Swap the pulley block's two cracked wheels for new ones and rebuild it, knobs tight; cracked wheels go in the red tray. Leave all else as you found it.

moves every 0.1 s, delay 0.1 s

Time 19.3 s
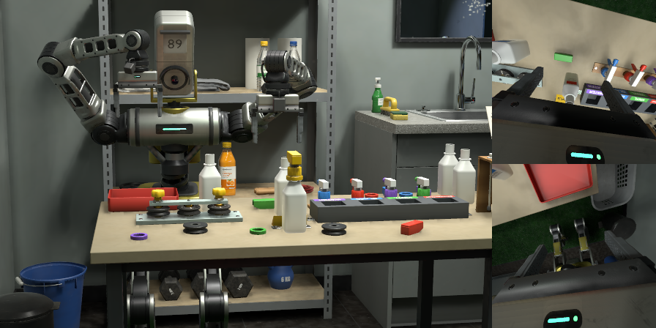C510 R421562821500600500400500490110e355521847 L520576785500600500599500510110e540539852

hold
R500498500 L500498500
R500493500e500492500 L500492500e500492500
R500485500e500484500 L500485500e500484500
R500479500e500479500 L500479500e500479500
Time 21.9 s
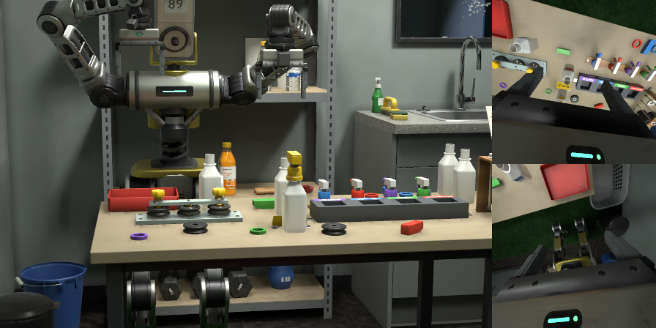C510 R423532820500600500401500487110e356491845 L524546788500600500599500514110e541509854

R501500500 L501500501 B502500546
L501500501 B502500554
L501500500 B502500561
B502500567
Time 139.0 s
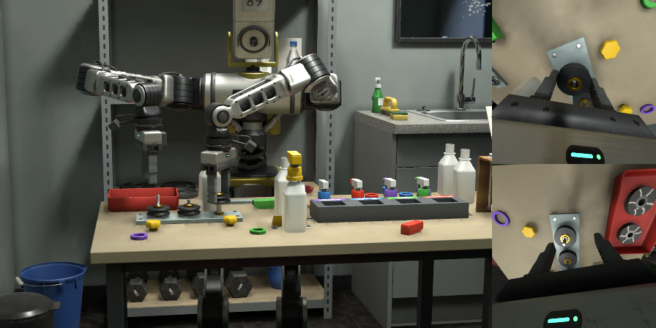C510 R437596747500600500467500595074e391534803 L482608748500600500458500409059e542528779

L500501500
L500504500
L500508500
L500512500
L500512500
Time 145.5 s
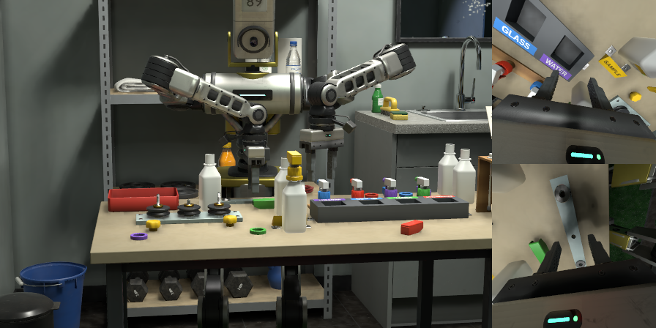C510 R504613800500600500486500599052e442529778 L547595750500600500419500441056e602521793

R500516500
R500512500
R500508500
R500504500
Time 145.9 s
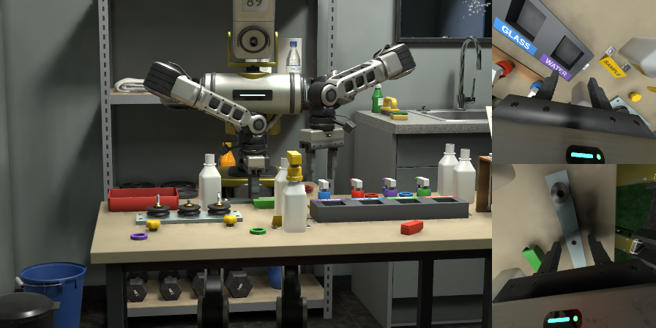C510 R504620800500600500486500599052e443533777 L547595750500600500419500441056e602521793

hold
R500501500
R500500500500500499460
R500500500500500500460
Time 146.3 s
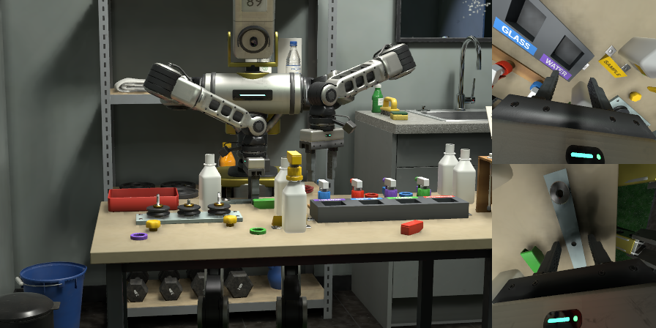C510 R504620800500600500486500599047e443534776 L547595750500600500419500441056e602521793

R500500500500500500469
hold
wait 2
R500497500
R500493500
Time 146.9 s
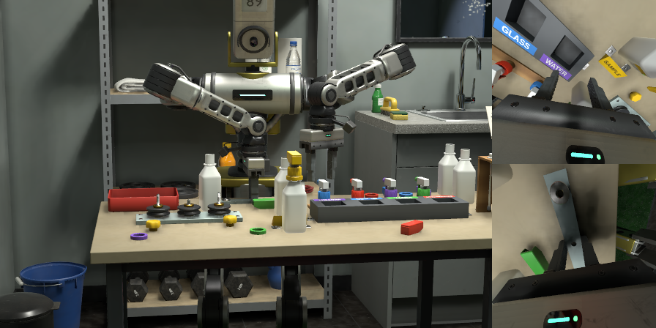C510 R504620800500600500486500599028e443534776 L547595750500600500419500441056e602521793

R500486500
R500480500
R500477500
R500477500
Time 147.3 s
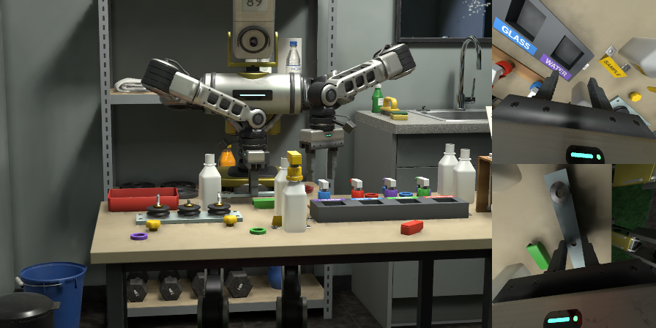C510 R504614800500600500486500599028e442531777 L547595750500600500419500441056e602521793

R500478500e496485505
R500478500e497485505
R500478500
R500478500
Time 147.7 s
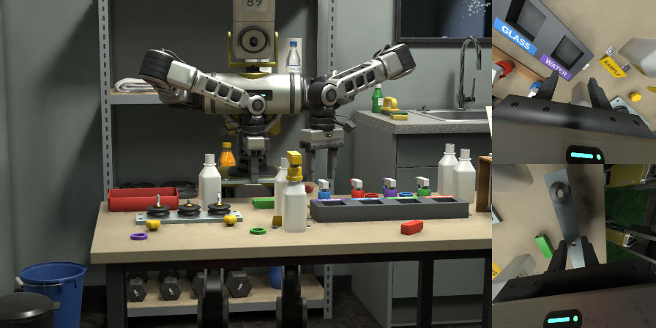C510 R504605800500600500486500599028e440525779 L547595750500600500419500441056e602521793

R500479500
R500479500
R501478500
R500478500
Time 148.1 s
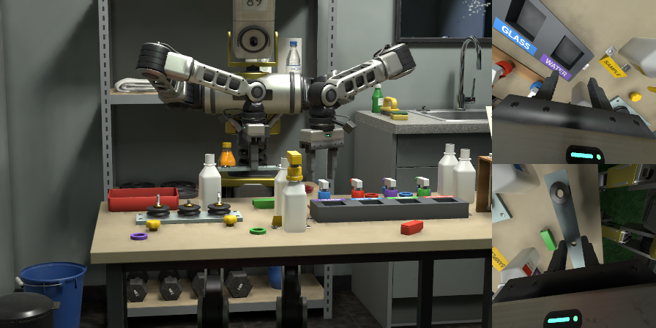C510 R504596800500600500486500599028e437520781 L547595750500600500419500441056e602521793

R500478500
R500478500
R500479500
R500479500
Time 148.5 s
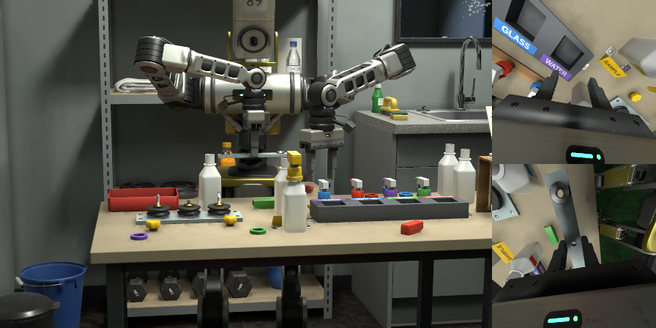C510 R504586800500600500486500599028e435516783 L547595750500600500419500441056e602521793

R500478500
R500478500
R500478500
R500479499e497489507
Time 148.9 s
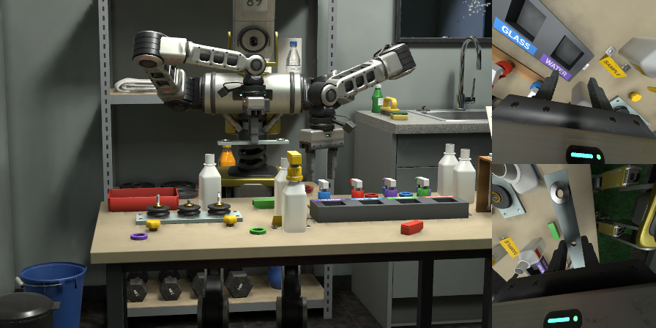C510 R504577800500600500486500599028e434513785 L547595750500600500419500441056e602521793

R497482496
R493485491
R488488484
R484490479
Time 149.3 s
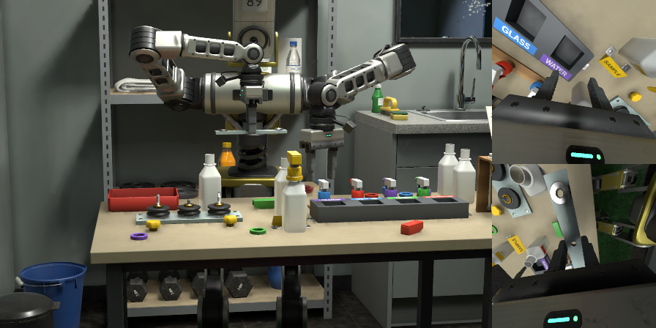C510 R502570797500600500486500599028e431510787 L547595750500600500419500441056e602521793

R481492476
R480494475
R480495474
R480495474
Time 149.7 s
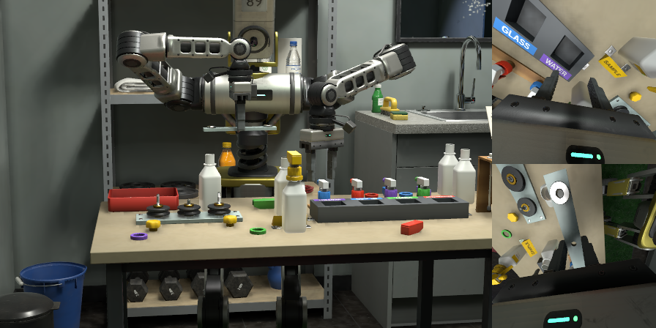C510 R494567786500600500486500599028e422513789 L547595750500600500419500441056e602521793

R481496474
R480497474
R480498475
R480498475e489504505
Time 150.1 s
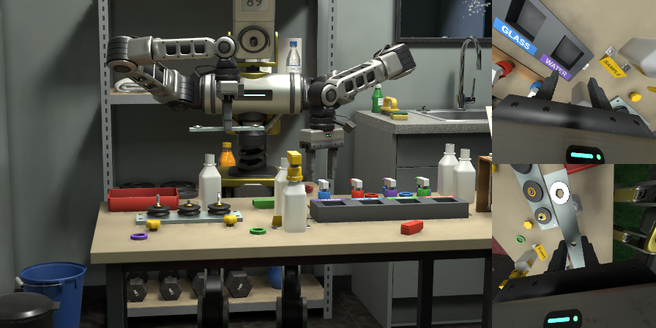C510 R485566775500600500486500599028e415516790 L547595750500600500419500441056e602521793

R481498474e490503505
R481498474
R480499474
R480500474
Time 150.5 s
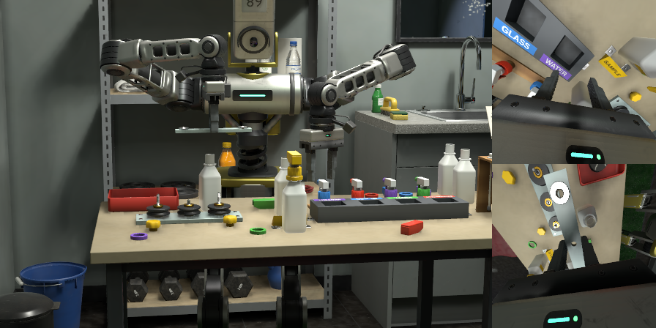C510 R477566764500600500486500599028e411519791 L547595750500600500419500441056e602521793

R480501475
R481502475
R481504475
R482505477
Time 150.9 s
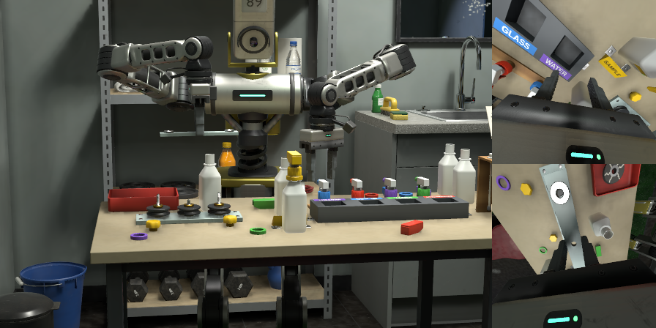C510 R468567752500600500486500599028e408522792 L547595750500600500419500441056e602521793

R486507482
R491509487
R495511494
R498512498
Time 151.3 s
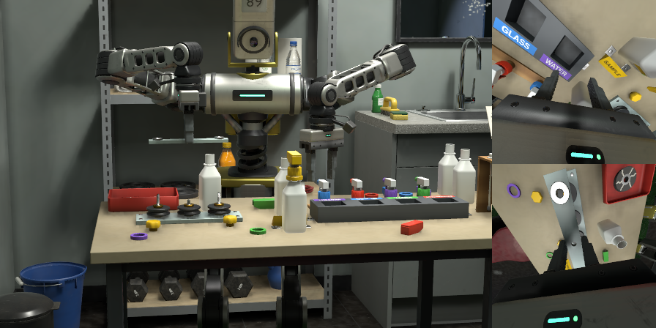C510 R462571745500600501486500599028e408525791 L547595750500600500419500441056e602521793

R500515500
R501517501e498504500
R501511501
hold
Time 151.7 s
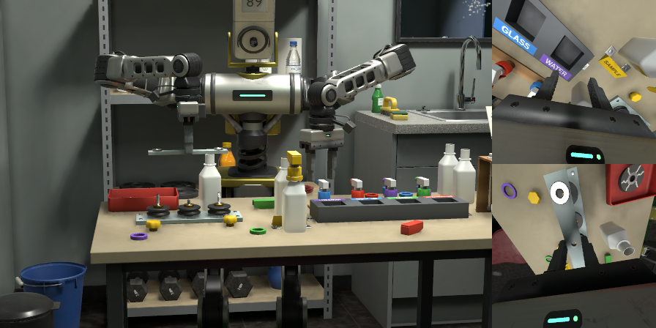C510 R462578745500600500486500599028e407527791 L547595750500600500419500441056e602521793

R500499500
hold
R500500500
R500507500
R500516500
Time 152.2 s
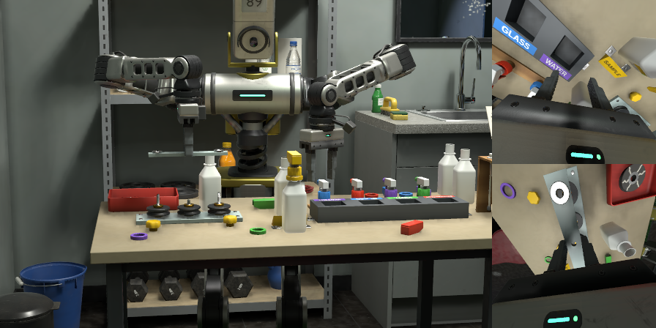C510 R462579745500600500486500599028e407528791 L547595750500600500419500441056e602521793

R500521500
R500521500
R500520500
R500520500
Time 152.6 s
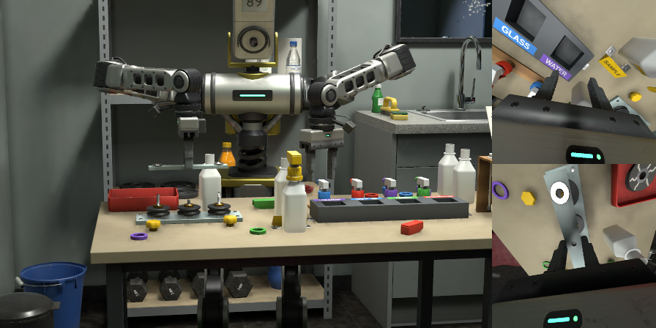C510 R462588745500600500486500599028e406531790 L547595750500600500419500441056e602521793

R500520500
R501520501
R500518501
R500513500
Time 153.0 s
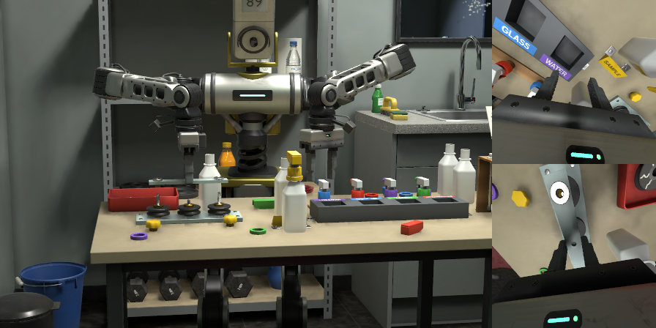C510 R462597745500600500486500599028e406536789 L547595750500600500419500441056e602521793

R500508500
R501503500
R501500500
R500499500
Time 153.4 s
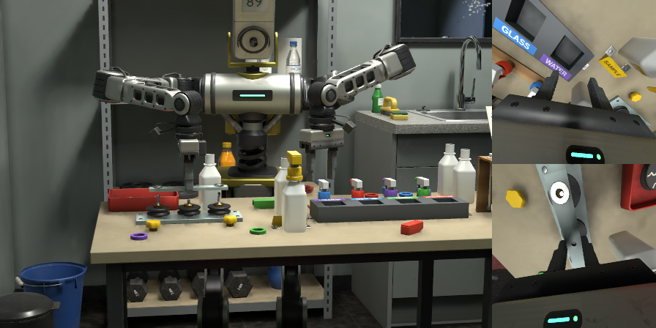C510 R462601745500600500486500599028e406538789 L547595750500600500419500441056e602521793

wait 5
R500500500
R500502500
R500505501
R500506501
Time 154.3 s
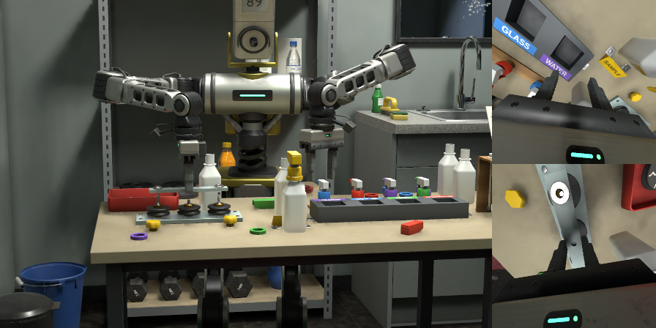C510 R462602745500600500486500599028e406538789 L547595750500600500419500441056e602521793

R500505500
R500502500
hold
R500499500
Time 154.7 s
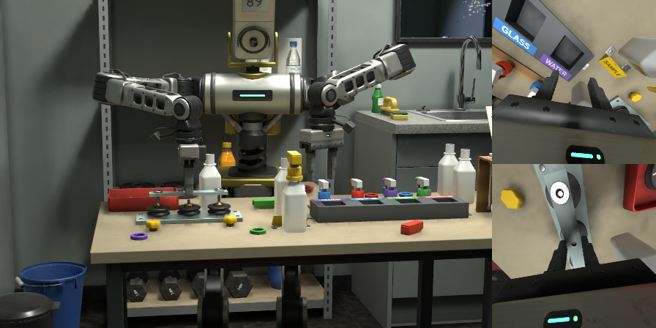C510 R462604745500600500486500599028e406539789 L547595750500600500419500441056e602521793

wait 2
R500502500
R500506500
R500510500
R501512500
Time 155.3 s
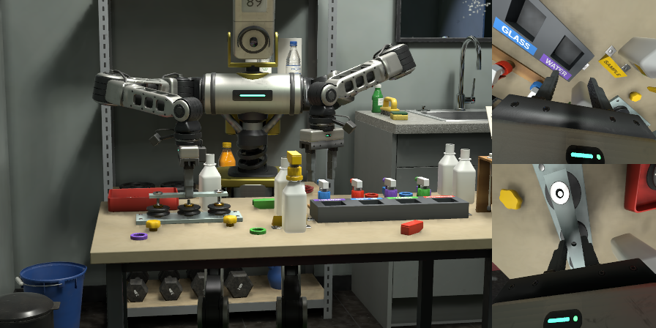C510 R462605745500600500486500599028e406540789 L547595750500600500419500441056e602521793

R500509501
R500505500499500500518e500499500
Re499497501
hold
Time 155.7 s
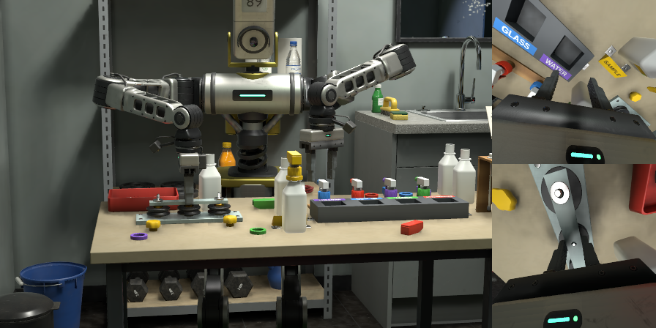C510 R462610745500600500486500599042e406541788 L547595750500600500419500441056e602521793

hold
hold
hold
R500495500 L500495500
R500487500 L500488500
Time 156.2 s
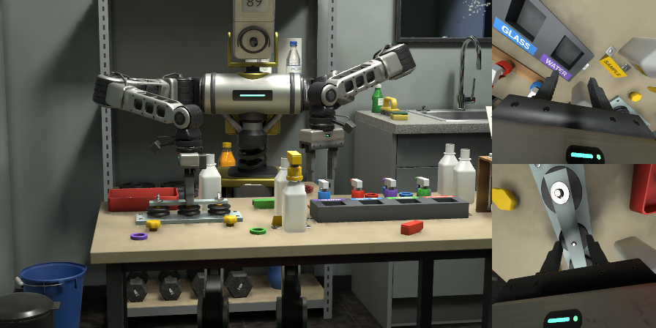C510 R462609745500600499486501599046e406541788 L547595750500600500419500441056e602521793

R500477500 L500480500
R499471500500499500510 L500473500
R497474496500493500500 L500468500
R493482490501486500500 L500465500
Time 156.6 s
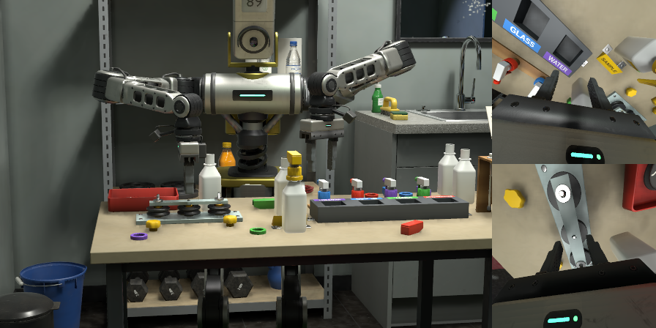C510 R462601745500600499485501599056e405537789 L547587750500600500419500441056e602519795

R488489482501483500500 L500466500
R483493476500482500500 L498469501
R480497472500482500500 L488476503
R479500470500483500500 L476483504
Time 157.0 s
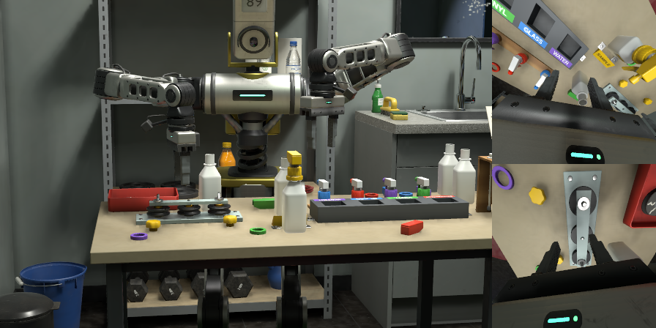C510 R457595738500600500463500593056e406536789 L547573750499600500419500441056e602514797

R479503470499483500500 L463489504
R479505470499482501500 L454493503e466487487
R481509473500482501500 L450496500
R484512477500483500500 L449498494
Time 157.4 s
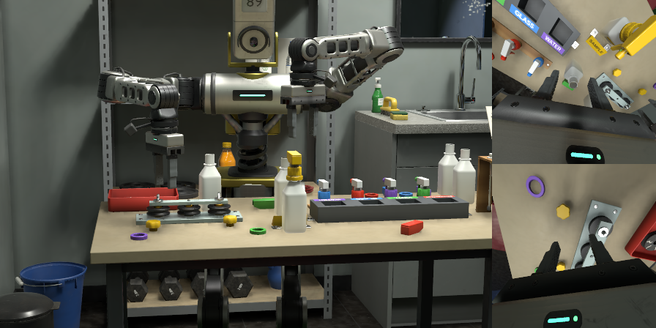C510 R448596725500600500440500580056e410538786 L532567752500600500419500441056e591509793

R488514483499483500500 L450501488500500500500
R493515489499483500500 L451502484
R497516495499489500500 L454504478
R499516499 L457506473
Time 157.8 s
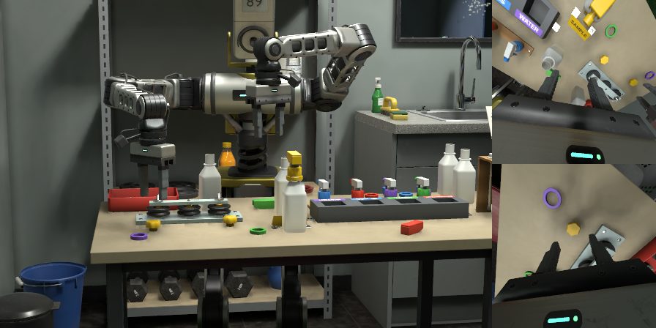C510 R443601717500600500422500562056e414542783 L511567747500600501419501441056e571509786

R500514500 L461508469
R500511500 L466510468
R500506500 L475513473
R500503500 L484516480
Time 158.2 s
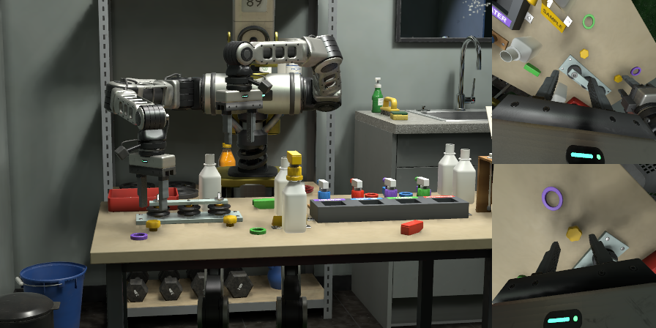C510 R443607717500600500420501560056e415545783 L493570734500600501419501441056e548517781

L493519488
L499523495
L501530499
L501538500
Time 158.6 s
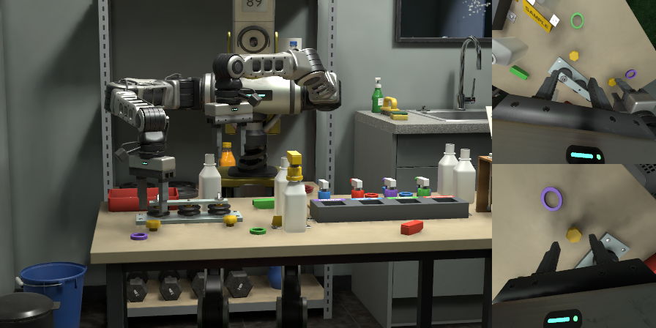C510 R443608717500600499420501560056e415545783 L489578729500600501419500441056e539525780

L500543500
L500543499
L500539500
L500533500
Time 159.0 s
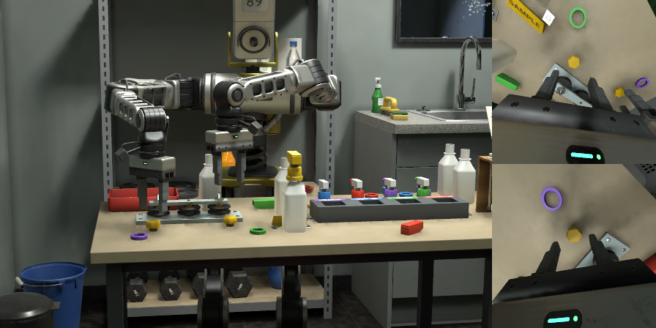C510 R443608717500600500420501560056e415545783 L489596729500600500419500441056e541533778

L500523500
L500515500
L500508500
L500504500
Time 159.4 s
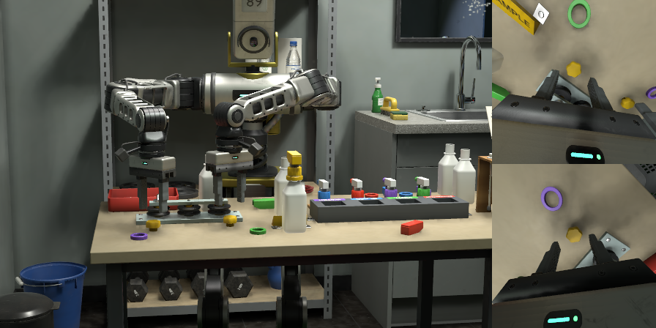C510 R443608717500600499420501560056e415545783 L489607729500600500419500441056e541538777

hold
hold
hold
R500505500 L501504500
R500510500 L501509500
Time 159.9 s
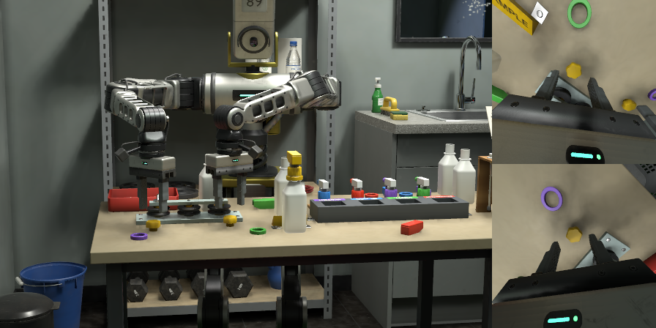C510 R443608717500600499420501560056e415545783 L489608729500600500419500441056e541539777

R500517500501500501500 L500517500
R500520500 L500520500
R500519500500500500500 L500518500
R500514500 L500514500
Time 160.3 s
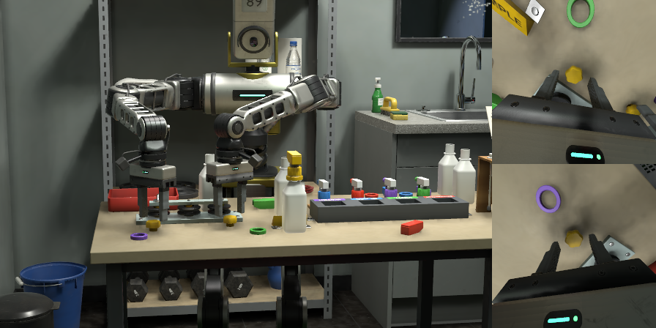C510 R443615717500600500420499560056e416549782 L489614729500600500419500441056e541542777

R500509500 L500509500
R500505499 L500506500
R500502499
R500501500 L500501500
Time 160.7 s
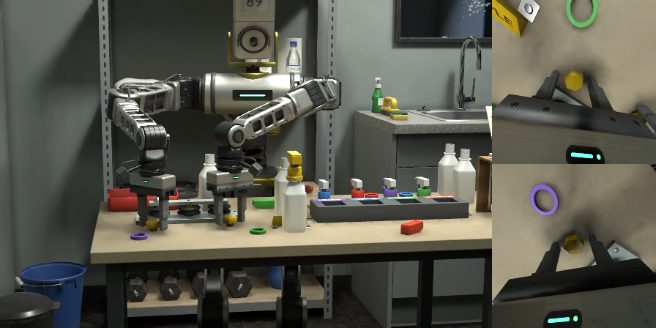C510 R443619717500600500420500560056e416551782 L489619729500600500419500441056e540545777

hold
R500500500500500500460 L500500500500500500460
R500500500500500500460 L500500500500500500460
R500500500500500500460 L500500500500500500460
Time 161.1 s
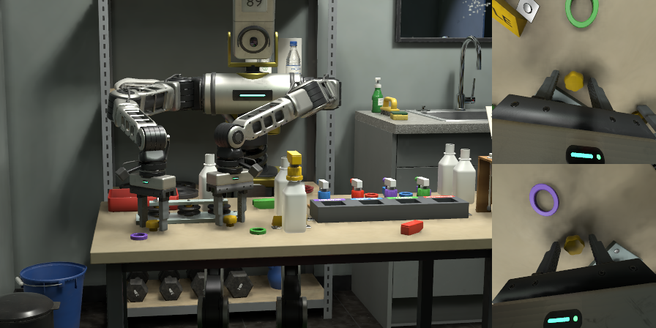C510 R443619717500600500420500560042e416551782 L489619729500600500419500441051e540545777

L500500500500500500490
L500500500500500500490
L500500500500500500490
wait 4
R500493500 L500493500
R500486500 L500486500
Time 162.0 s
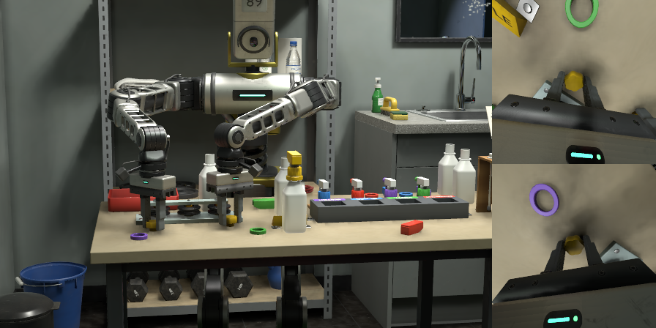C510 R443619717500600500420500560035e416551782 L489619729500600500419500441034e540545777

R500476500 L500476500
R500469500 L500470500
R500464500e498480502 L500465500
R500465502e498480502 L500465501500499500500
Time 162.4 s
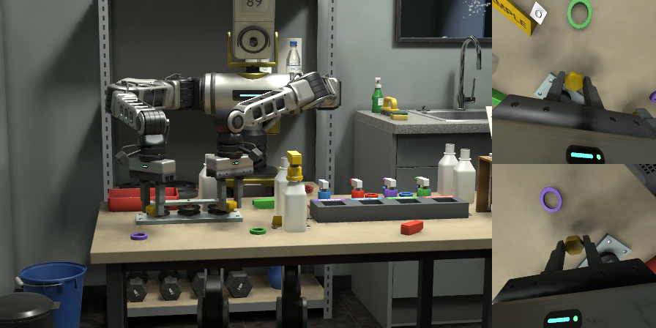C510 R443608717500600500420500560035e415546783 L489608729500600500419500441034e541540777

R500469507 L500473501500492500500
R500474514 L499483502500485500500
R500480526 L497488505500482500500e500487503
R501485537 L496487509500481500500
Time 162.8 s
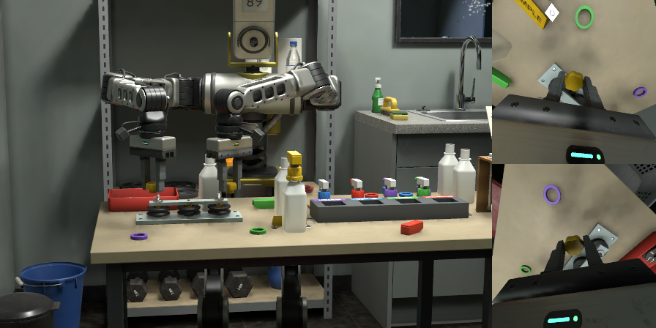C510 R443595721500600500420500560035e412539785 L489598730500600500429500430034e542533777

R501492543500501500500 L495488514500481500500
R500499542 L494490517500481500500
R500508533 L492492519501481500500
R501514521 L492495521501481500500
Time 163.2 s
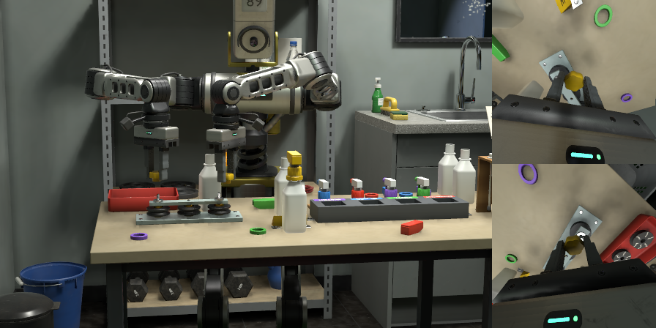C510 R443593738500600499420500560035e399536794 L486593736500600500451500413034e543527779

R501516510 L492499520500481500500
R500513503 L493501518500480500500
R499508500 L494504516500480500500
R500504500 L495507513500481500500
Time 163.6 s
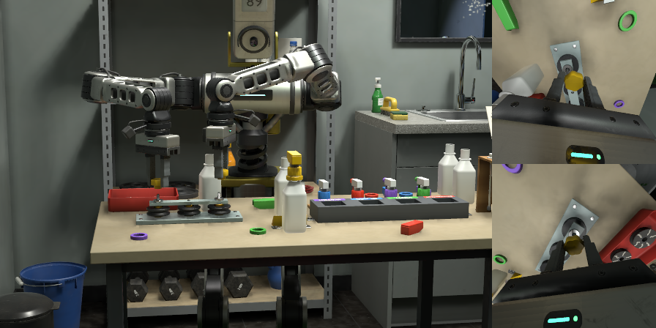C510 R443599742500600500420500560035e396539797 L483592744500600500479500402034e543522780

R500502500 L496509508500481500500
L498509504500482500500
L499510502500489500500
L500510501
